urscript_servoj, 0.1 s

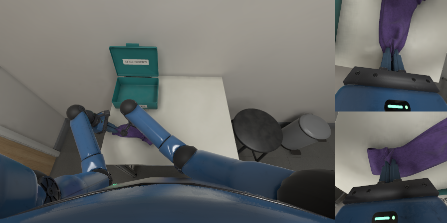R joints -47 28 67 -4 -108 74, 412 118 825, -11 -21 -97, 46 86 -24, 5. L joints 28 6 93 28 -111 71, 429 292 820, 1 -50 -87, -100 -3 1, 9. Torso joints 690. Base. Head 0 60. Camera 96 0 1600, 50 0 -87, 0 -100 0
servoj([-0.8194, 0.4857, 1.1737, -0.0701, -1.8926, 1.2959]) # right
rq_move(242) # right
servoj([0.4949, 0.1056, 1.6296, 0.4963, -1.9453, 1.2447]) # left
rq_move(231) # left
set_torso([0.690])
set_base([0.000, 0.000, 0.0000])
set_head([0.0016, 1.0473])

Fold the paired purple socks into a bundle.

servoj([-0.8192, 0.4911, 1.1644, -0.0700, -1.8889, 1.2959]) # right
rq_move(169) # right
servoj([0.4943, 0.1062, 1.6259, 0.4947, -1.9426, 1.2440]) # left
rq_move(232) # left
set_base([0.000, 0.000, 0.0001])
